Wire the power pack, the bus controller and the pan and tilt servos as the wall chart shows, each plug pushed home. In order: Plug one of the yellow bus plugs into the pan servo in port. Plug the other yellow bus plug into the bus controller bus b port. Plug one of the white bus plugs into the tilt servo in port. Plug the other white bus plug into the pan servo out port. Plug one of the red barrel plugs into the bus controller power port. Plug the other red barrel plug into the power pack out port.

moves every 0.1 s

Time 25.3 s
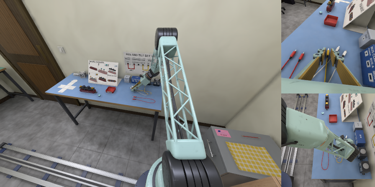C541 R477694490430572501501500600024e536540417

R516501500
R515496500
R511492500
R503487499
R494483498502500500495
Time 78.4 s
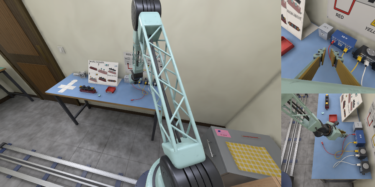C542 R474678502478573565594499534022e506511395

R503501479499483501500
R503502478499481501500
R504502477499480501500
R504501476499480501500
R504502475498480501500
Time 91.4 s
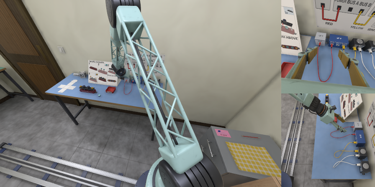C542 R461663501512573567598501482105e482506383

R508495487
R505498493
R503499496
hold
hold
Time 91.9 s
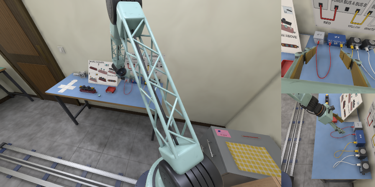C542 R463661498513574567598500481110e483503381

hold
hold
hold
hold
hold
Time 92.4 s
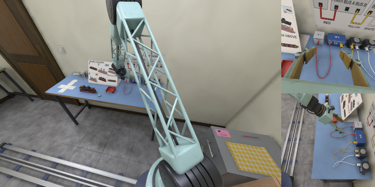C542 R463661498513574566598500481110e482503381

hold
hold
hold
hold
hold
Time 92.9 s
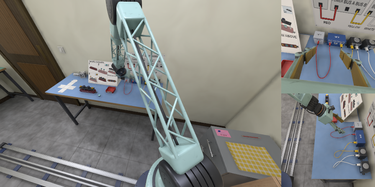C542 R463661498513574566598500481110e482503381

done
